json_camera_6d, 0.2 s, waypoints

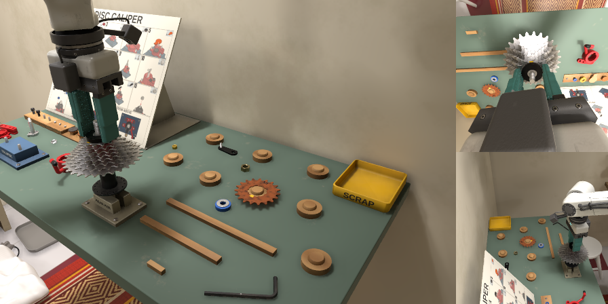R -204 -35 581, 3 88 48, -87 -22 44, 39. Base. Camera 395, -2 -88 -48
{"arm": {"position": [-0.204, -0.035, 0.581], "rotation": [-0.492, 0.432, -0.756, -0.870, -0.218, 0.442], "gripper": 0.039}, "base": [0.000, 0.000, 0.000]}

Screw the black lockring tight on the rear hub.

{"arm": {"position": [-0.204, -0.035, 0.581], "rotation": [-0.492, 0.431, -0.756, -0.870, -0.218, 0.442], "gripper": 0.053}, "base": [0.000, 0.000, 0.000]}
